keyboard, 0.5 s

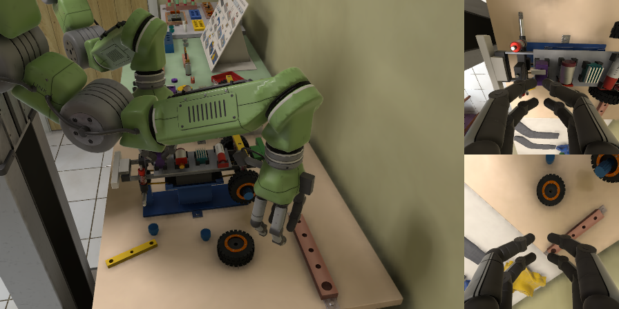R 80 509 488, 0 100 -2, 54 1 84, 19, tips 19 -18 146, 18 17 146, -18 17 146, -18 -18 147. L -163 492 702, 3 98 -17, 99 0 17, 7, tips 19 8 147, 18 -15 147, -18 -13 147, -18 12 147. Base. Camera 670, 0 58 81, 100 0 0

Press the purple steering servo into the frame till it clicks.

L> a1 f13 x7 thumb 0 -1 0 index 0 6 0 middle 0 6 0 ring 0 -5 0
